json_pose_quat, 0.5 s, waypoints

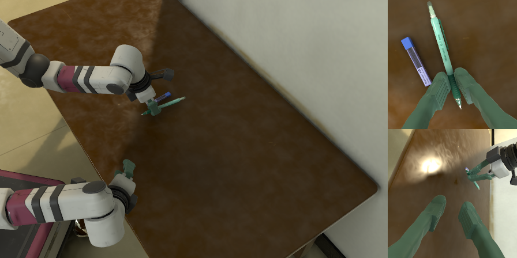R 500 46 107, -15 86 -48, 52 48 71, 21. L 497 312 37, 22 16 -96, 61 -79 0, 9. Camera 758 -432 934, -12 60 -79, 98 20 1
{"right": {"position": [0.500, 0.046, 0.107], "rotation": [0.198, -0.199, -0.837, -0.469], "gripper": 0.021}, "left": {"position": [0.497, 0.312, 0.037], "rotation": [0.043, -0.937, -0.322, -0.131], "gripper": 0.009}}

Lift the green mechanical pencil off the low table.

{"right": {"position": [0.500, 0.046, 0.106]}, "left": {"position": [0.490, 0.288, 0.051], "rotation": [-0.008, -0.986, -0.036, -0.164], "gripper": 0.000}}
